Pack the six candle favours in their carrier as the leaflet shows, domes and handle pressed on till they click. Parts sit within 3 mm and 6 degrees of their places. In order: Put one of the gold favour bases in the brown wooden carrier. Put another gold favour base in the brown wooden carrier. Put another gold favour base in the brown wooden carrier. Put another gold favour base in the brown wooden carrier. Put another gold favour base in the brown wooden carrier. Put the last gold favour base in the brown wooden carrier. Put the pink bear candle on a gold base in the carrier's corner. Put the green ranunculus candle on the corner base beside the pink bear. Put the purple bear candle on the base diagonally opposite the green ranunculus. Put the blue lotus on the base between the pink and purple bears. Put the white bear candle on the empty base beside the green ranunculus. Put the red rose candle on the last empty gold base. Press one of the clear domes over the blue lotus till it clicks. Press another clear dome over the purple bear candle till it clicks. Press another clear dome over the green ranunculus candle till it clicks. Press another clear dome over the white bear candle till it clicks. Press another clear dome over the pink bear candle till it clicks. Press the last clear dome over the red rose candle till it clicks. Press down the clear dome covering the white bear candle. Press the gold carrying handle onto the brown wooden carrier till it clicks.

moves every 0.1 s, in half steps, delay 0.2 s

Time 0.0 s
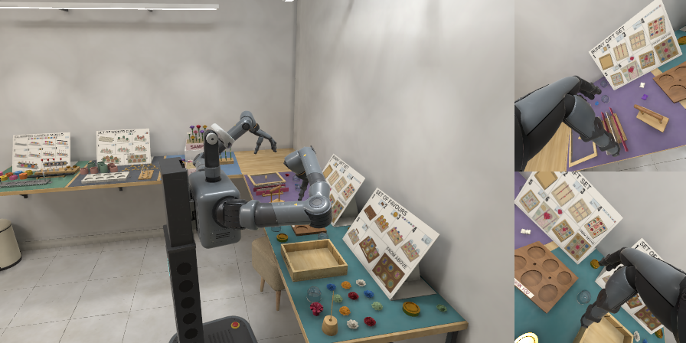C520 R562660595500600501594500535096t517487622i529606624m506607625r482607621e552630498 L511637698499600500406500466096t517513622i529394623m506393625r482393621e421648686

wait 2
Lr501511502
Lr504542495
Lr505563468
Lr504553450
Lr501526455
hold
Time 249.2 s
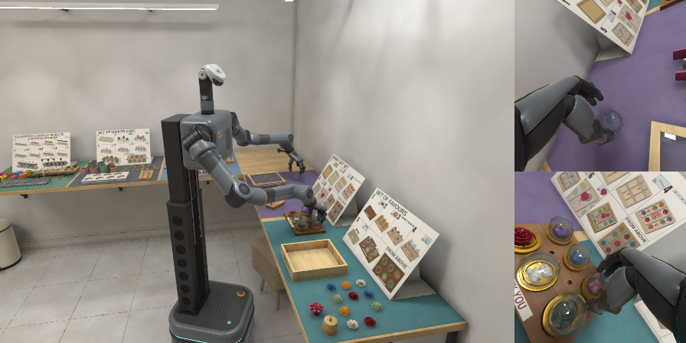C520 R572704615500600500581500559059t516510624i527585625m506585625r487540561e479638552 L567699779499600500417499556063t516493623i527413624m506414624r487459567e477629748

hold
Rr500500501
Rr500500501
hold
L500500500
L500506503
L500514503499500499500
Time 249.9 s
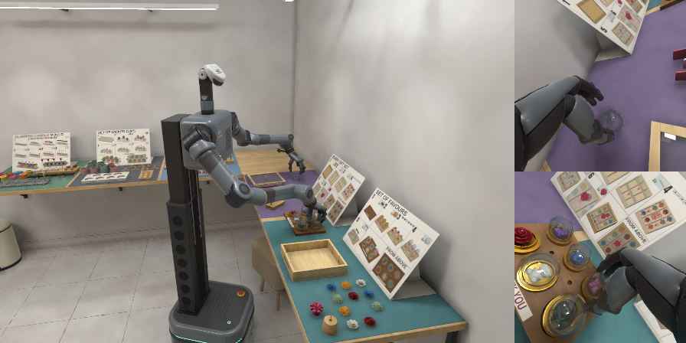C520 R572704615500600500581500559059t516509624i527584625m506584625r487540567e479638552 L567699779499600500417499556063t516493623i527413624m506414624r487459567e477629748

L501524504
L500532506
L500536503
L500538500t501496500i500503500m500503500
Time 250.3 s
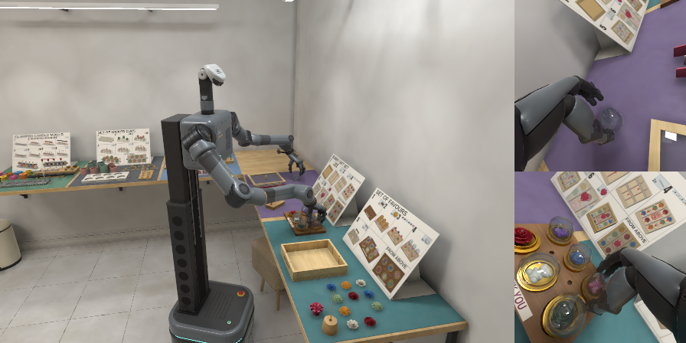C520 R572704615500600500581500559059t516509624i527584625m506584625r487540567e479638552 L567702780500600500417500555063t516493623i527413624m506414624r487459567e480630747

L499532499t501491500i499509500m500508500
L499522499t500488500i499513500m500512500
L500510500t500496500i500502500m500501500
Lt501487498i500505499m500505499r500500498
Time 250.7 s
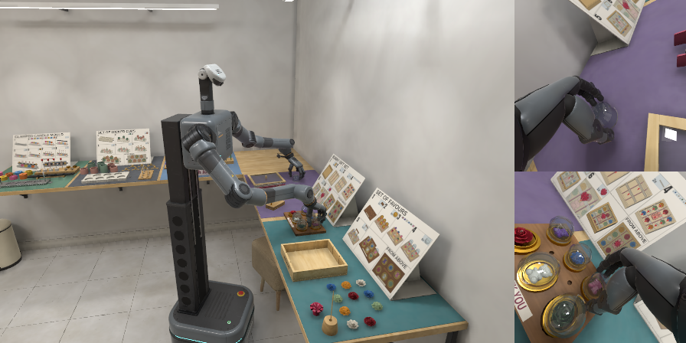C520 R572704615500600500581500559059t516509624i527584625m506584625r487540567e479638552 L567709780500600500417500556057t517490623i527416625m506416624r487459567e485630744

L500502500t502475495i499510498m500509497r500500497
Lt503469492i499516497m500515496
Lr500500497
Lt503470492i499518497m500517496r500500497
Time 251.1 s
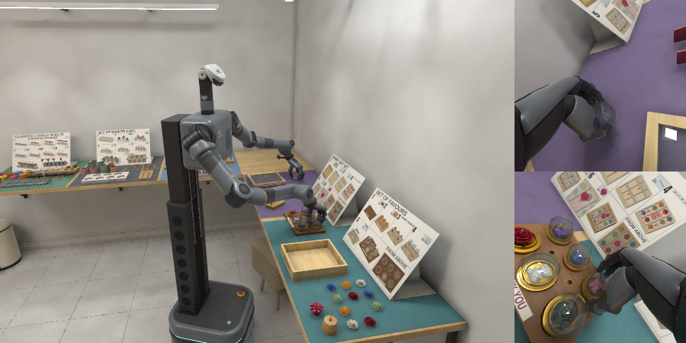C520 R572704615500600500581500559059t516509624i527584625m506584625r487540567e479638552 L567711780500600500417500556044t517482623i526422624m506421624r487459565e486630743

R500498500 L499496499
R500486500501500501500 L499482496500504500500t503471492i499516497r500500497
R499472499 L499466490500510500500t502473493i499514498m500513497
R495454494 L496456469500518500500t502477495i499511499m500511498r500499497
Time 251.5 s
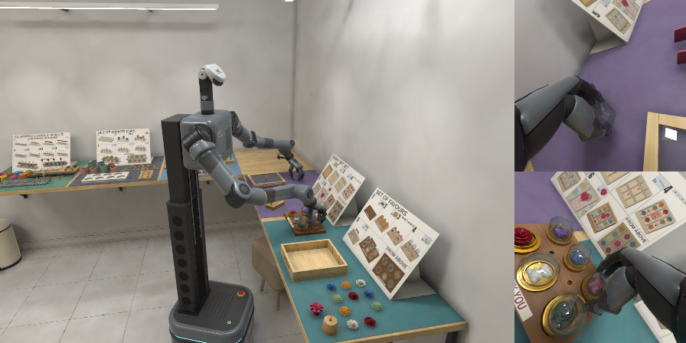C520 R572704615500600500581500559059t516509624i527584625m506584625r487540567e479638552 L567710780500600500417500556041t517481623i526424624m506423624r487459561e486630743

R485442489 L491452441500528500500t502480496i499510499m500510498
R462444469 L486460418500534500500t502482497m500509498r500499498
R439458450500500503500 L486468406500536500500t502484497i499509498m500509498r500499498
R427470439 L486476400500536500500t502485497i499508498m500508498
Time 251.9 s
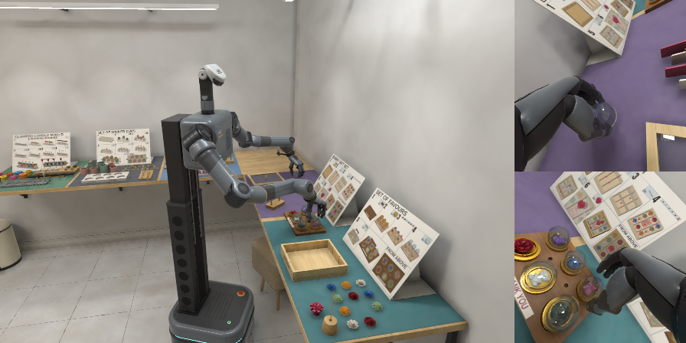C520 R571695614500600500581500559059t516509624i527584625m506584625r487540567e479636548 L566702773500600500425500566042t516481623i526424625m506423624r487459558e478631746

R423482437 L486482397500538500500r500499499
R427492439 L485488399497538500500t502483497e484502501
R434498447 L486490400497536500500t502479496i499510499m500510498
R447504459 L486494400499536501500t502477495i499511498m500511497
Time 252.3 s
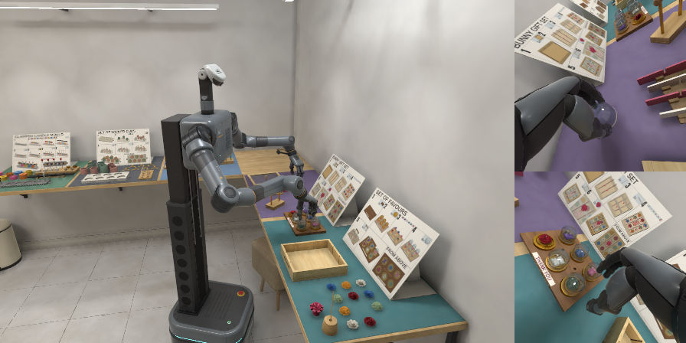C520 R557688601500600500581500558059t516509624i527584625m506584625r487540567e465634534 L563697752500600501446499584042t517482623i526424624m506423624r486458556e470633747

R462510469 L487496399499538501500i499512498
R483508483 L487496399499538501500
L489498397500536500500
R500500500 L487500399500536500500
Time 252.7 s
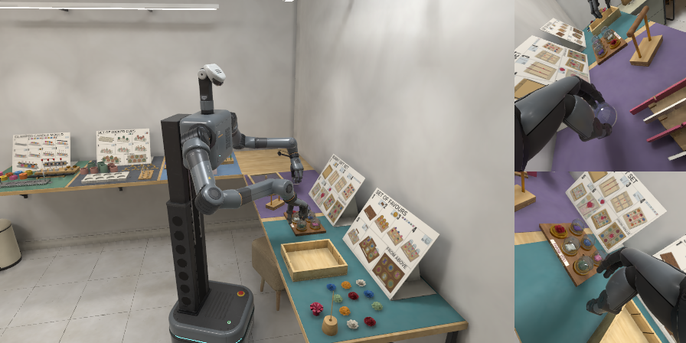C520 R545688592500600500581500558059t516509624i527584625m506584625r487540567e453631525 L559695729500600500472500596042t517482623i526424624m506423624r486457556e469634746

L486498397499536501500
L485500399499536501500
L486500397500536500500
L486502397500538500500
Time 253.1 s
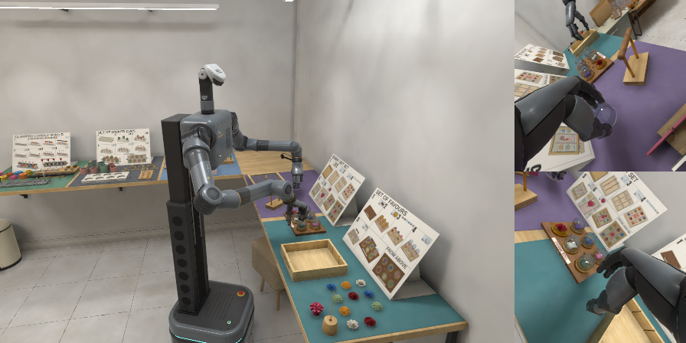C520 R545688591499600500581501558059t516509624i527584625m506584625r487540567e453630525 L556695707500600500499500600042t517482623i526424624m506423624r486457556e473636743

L486502397497538500500
L485504399499536501500
L486504397499536501500
L486504397500536500500
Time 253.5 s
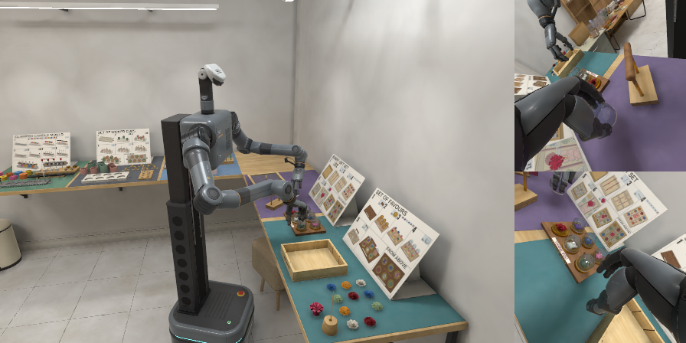C520 R544688591499600500581501558059t516509624i527584625m506584625r487540567e453630525 L553695685500600500527500596042t517482623i526424624m506423624r486457556e481639738

L485506399500536500500
L484506404499534501500
L487506413497530500500
L490508431499524499500
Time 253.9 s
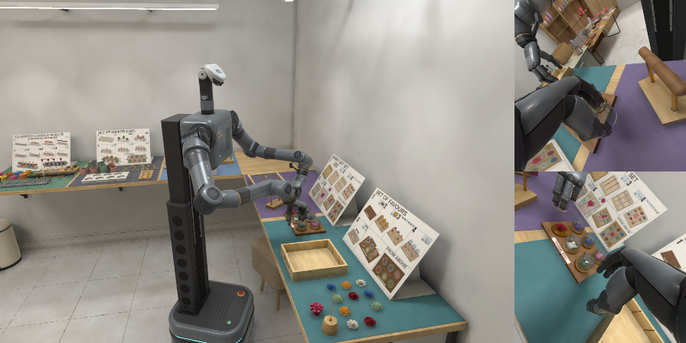C520 R545688591499600500581501558059t516509624i527584625m506584625r487540567e453630525 L550696662500600501553499585042t517482623i526424624m506423624r486457556e492642727

L493508450500518500500
L496504474500510500500
L499500493
hold
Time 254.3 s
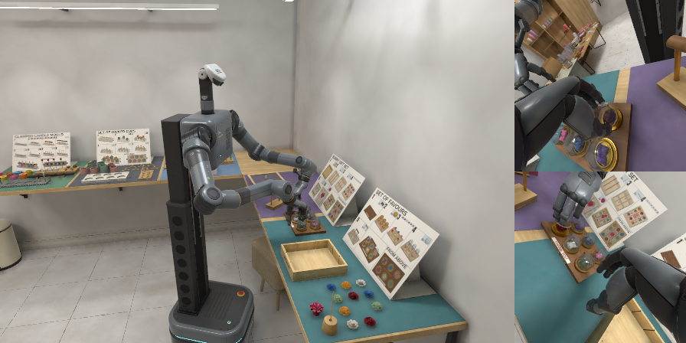C520 R545688591499600500581501558059t516509624i527584625m506584625r487540567e453630525 L548698647500600500568500573042t517482623i526424624m506423624r486457556e499643717

hold
L499502501
L497506503
L496510504
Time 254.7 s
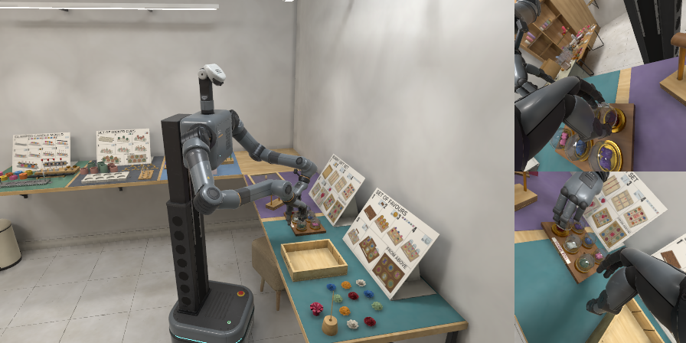C520 R544688591499600500581501558059t516509624i527584625m506584625r487540567e453630525 L548698646500600500569500572043t516482623i526424624m506423624r486457556e500643717

L494510502
L499510501
L500510500
L500510500
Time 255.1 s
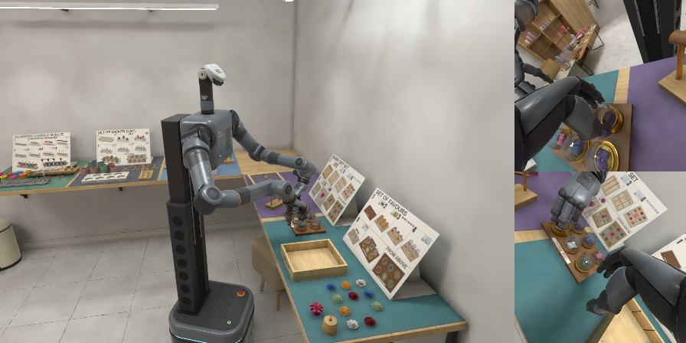C520 R545688591499600500581501558059t516509624i527584625m506584625r487540567e453630525 L547700646500600500569500572043t516482623i526423624m506423624r486457556e499644717

L500512500
L500512500
L500510500
L500510500
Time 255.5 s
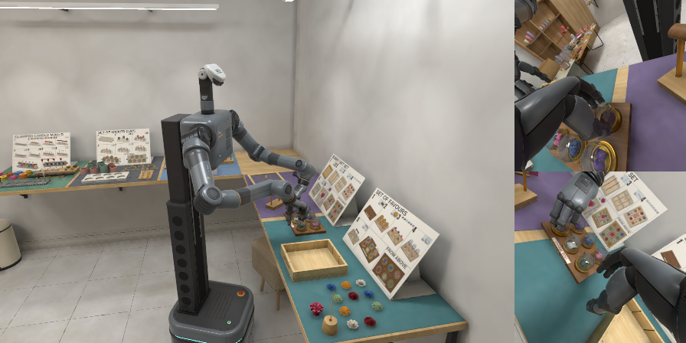C520 R545688591499600500581501558059t516509624i527584625m506584625r487540567e453630525 L547702646500600500569500572043t516482623i526423624m506423624r486457556e499644716

L500512500
L500512500
L500512500
L500516500
